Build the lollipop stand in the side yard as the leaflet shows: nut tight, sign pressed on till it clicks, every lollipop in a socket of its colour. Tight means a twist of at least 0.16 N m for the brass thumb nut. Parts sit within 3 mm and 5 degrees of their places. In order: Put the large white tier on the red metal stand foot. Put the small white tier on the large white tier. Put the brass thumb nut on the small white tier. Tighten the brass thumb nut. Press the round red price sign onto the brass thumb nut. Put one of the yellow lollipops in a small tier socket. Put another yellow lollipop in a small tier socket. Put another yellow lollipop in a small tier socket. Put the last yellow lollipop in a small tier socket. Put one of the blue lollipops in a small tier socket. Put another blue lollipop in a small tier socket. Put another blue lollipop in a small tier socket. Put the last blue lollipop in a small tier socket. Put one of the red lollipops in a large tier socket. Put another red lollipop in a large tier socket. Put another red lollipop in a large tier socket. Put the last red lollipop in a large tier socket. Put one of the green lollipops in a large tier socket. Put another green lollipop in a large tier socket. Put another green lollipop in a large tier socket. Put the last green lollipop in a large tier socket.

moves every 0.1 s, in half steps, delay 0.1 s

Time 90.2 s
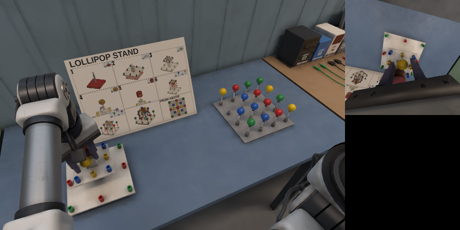C546 R443619322501600503433503426041e477576239

hold
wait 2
R501476502
R505454504
R528450524500498500500
R555464546500494500500
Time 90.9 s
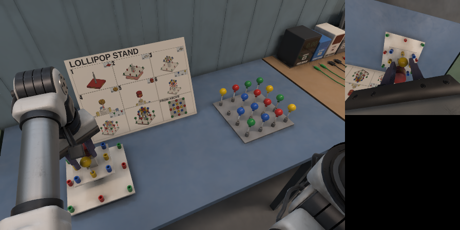C546 R443615322501600503433503426035e477574240

R582482571500490500500
R597494585500486500500
R605504591499482498500
R606508590499480498503
R606512590499478498500
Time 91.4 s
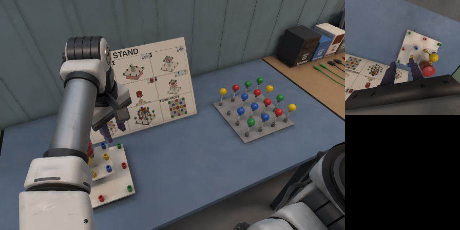C546 R460610337500600503439502420035e474568251

R605516588500476500506
R603518590500476500500
R605518591500474500500
R606518590502474499500
R605520588502472499500
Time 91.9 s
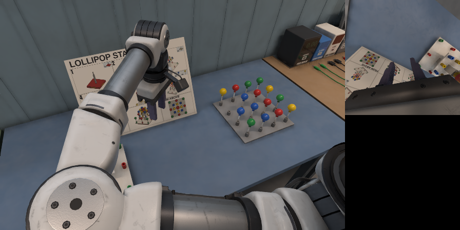C546 R486614360500600501457501410041e471564275

R605522588500472500500
R603524590499474498503
R603524590502476499500
R603524590502476499500
R605526588500478500500
